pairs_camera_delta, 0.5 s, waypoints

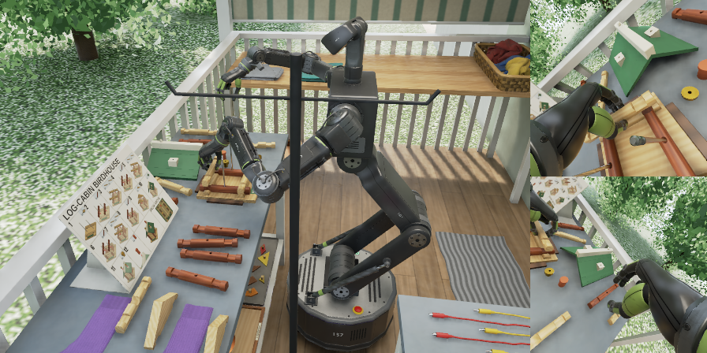R -162 -349 1916, -19 89 42, -89 2 -45, 36, tips 15 21 125, 24 72 125, 7 73 125, -10 41 66, -21 39 60. L -209 -37 1711, 5 83 56, 98 7 -18, 18, tips 16 -31 124, 23 -64 125, 5 -64 125, -10 -43 56, -22 -42 51. Base. Camera 942, -3 -85 -53

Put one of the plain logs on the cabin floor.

R: position x=+0 y=+0 z=+0 grip=+1 index index_x=+0 index_y=+0 index_z=+0 middle middle_x=+0 middle_y=+0 middle_z=+0 ring ring_x=+0 ring_y=+0 ring_z=-1 little little_x=+0 little_y=+0 little_z=+0 | L: position x=+1 y=+20 z=+13 rotation rx=+0.1 ry=-0.1 rz=+0.0 grip=-15 thumb thumb_x=+3 thumb_y=-26 thumb_z=-10 index index_x=-2 index_y=+14 index_z=-5 middle middle_x=+0 middle_y=+13 middle_z=-6 ring ring_x=+0 ring_y=+0 ring_z=+0 little little_x=+1 little_y=+0 little_z=+1 | base forward=+0 left=+0 turn_left=+0.0
